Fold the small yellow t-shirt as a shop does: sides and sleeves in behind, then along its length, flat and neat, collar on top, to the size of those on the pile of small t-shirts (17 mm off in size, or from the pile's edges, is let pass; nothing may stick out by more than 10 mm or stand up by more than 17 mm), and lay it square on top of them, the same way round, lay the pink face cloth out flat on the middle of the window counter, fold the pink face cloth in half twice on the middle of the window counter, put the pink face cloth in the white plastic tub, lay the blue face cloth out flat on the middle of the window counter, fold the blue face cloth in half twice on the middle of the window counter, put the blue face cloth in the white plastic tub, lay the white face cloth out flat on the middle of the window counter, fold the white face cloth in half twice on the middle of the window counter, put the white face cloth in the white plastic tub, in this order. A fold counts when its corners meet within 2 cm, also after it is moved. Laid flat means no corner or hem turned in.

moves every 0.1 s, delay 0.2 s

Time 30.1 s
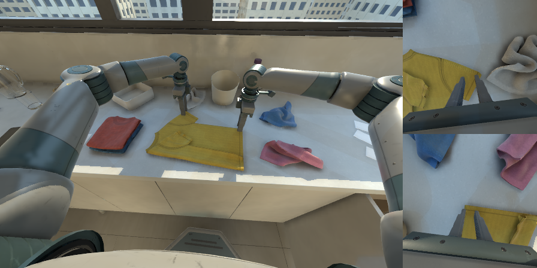C548 R553622371500600500482500402026e619545317 L479622404500600499518501598030e418548344 E506547

R500507499 L500508499
R500505499 L500505499
R500503499 L500503499
R500502499 L500502499
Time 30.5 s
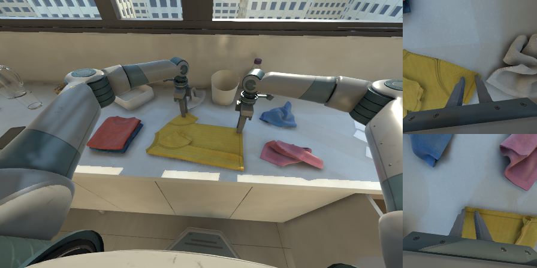C548 R553626371500600500482500402026e619547318 L479626405500600499518500598030e419550344 E506547

hold
hold
R500501498500500500495 L500502498500500500494
R499501497500500500490 L499502496500500500490
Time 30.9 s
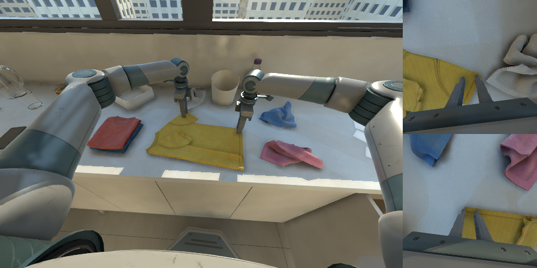C548 R553626372500600500481500402026e619548318 L479626405500600500518500598030e419551344 E506547

R499501496 L499502495
R499501496500500500494 L499502495500500501492
R499501495 L499502494
R500501495500500500497 L499502494500500500496
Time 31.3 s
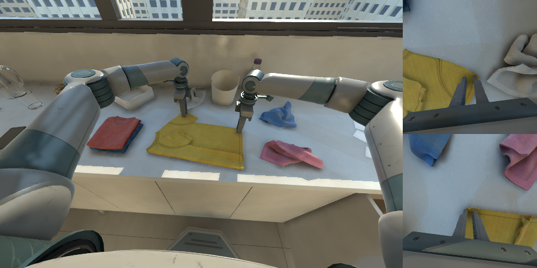C548 R553626371500600500482500402010e619548318 L479626404500600500518500598012e419551344 E506547

R500501495 L498502494
R500501495500500500495 L498502495499500500495
R499501496 L498502494
R499501496
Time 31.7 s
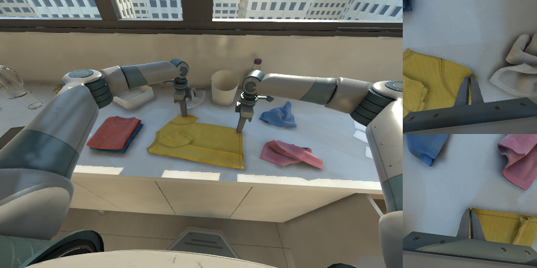C548 R553626370500600500481500402002e619548318 L479626403500600501518499598002e417551344 E506547

L499502495
L499502497500500500500
hold
hold
